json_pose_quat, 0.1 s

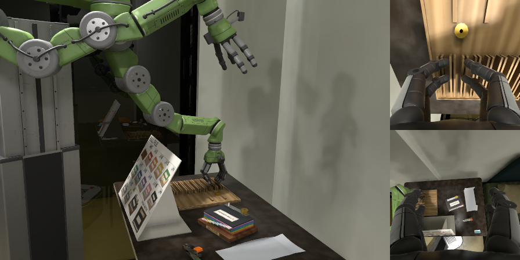R 465 407 579, 23 50 -84, 87 -48 -5, 126, tips 18 -74 147, 18 74 147, -18 74 147, -18 -74 147. L 169 673 51, 0 0 -100, -46 -89 0, 27, tips 18 24 145, 18 -18 145, -18 -19 145, -18 22 145. Base. Camera 1085 -462 578, -66 72 -20, 73 68 2
{"right": {"position": [0.465, 0.407, 0.579], "rotation": [0.165, -0.829, -0.480, -0.235], "gripper": 0.126, "thumb": [0.018, -0.074, 0.147], "index": [0.018, 0.074, 0.147], "middle": [-0.018, 0.074, 0.147], "ring": [-0.018, -0.074, 0.147]}, "left": {"position": [0.169, 0.673, 0.051], "rotation": [0.000, 0.972, -0.236, 0.002], "gripper": 0.027, "thumb": [0.018, 0.024, 0.145], "index": [0.018, -0.018, 0.145], "middle": [-0.018, -0.019, 0.145], "ring": [-0.018, 0.022, 0.145]}, "base": [0.000, 0.000, 0.000]}

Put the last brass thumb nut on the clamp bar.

{"right": {"position": [0.465, 0.405, 0.579], "rotation": [0.166, -0.829, -0.480, -0.235]}, "left": {"position": [0.190, 0.661, 0.061], "rotation": [0.001, 0.965, -0.262, -0.003], "gripper": 0.028, "thumb": [0.018, 0.024, 0.146], "index": [0.018, -0.024, 0.147], "middle": [-0.018, -0.025, 0.147], "ring": [-0.018, 0.024, 0.147]}}
